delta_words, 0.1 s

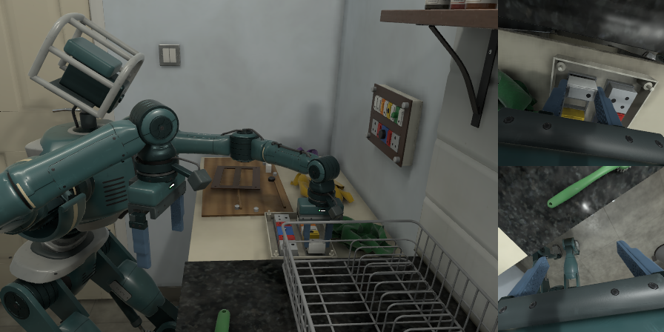R -142 368 595, 0 100 0, -28 0 -96, 110. L 190 566 922, 0 100 1, -100 0 -4, 43. Base. Camera 617, 1 36 93, 100 -2 0

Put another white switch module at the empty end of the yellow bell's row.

R right 0 L down 17 tipaway 0 close 10 B500500500
